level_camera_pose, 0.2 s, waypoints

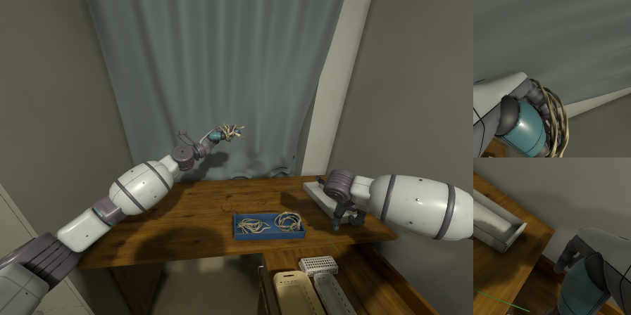R 456 522 485, 0 100 -1, 99 0 16, 44, tips 21 12 153, 22 98 146, 8 54 93. L -3 177 687, 96 -27 0, 0 0 -100, 7, tips 22 -45 152, 30 -73 154, 6 -72 154. Base. Head 0 24. Camera 769, 0 41 91, 100 0 0
R614631371500600499599500516044t500500500i500500500m500500500 L499544422596473500500500400007t500500500i500500500m500500500 B500500500 E500500

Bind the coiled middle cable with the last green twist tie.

R614631371500600499599500516038t501505492i502496492 L499544422596473500500500400012t499503501i500499500m500498500 E500504
